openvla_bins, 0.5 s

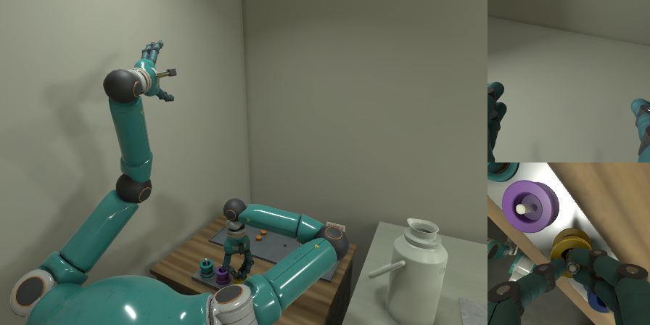R -18 369 1004, 4 95 32, 92 -16 35, 4, tips 0 -11 145, 12 10 146, -12 11 147. L -229 -257 853, 13 -40 91, 18 91 38, 126, tips 0 75 145, 12 -74 147, -12 -74 147. Base. Camera 756, -5 -94 -33

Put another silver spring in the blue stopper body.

128 128 128 128 128 128 38 128 123 128 128 134 128 128 132 128 128 128 128 128 128 128 255 128 128 128 128 128 128 128 128 128 128 128 128
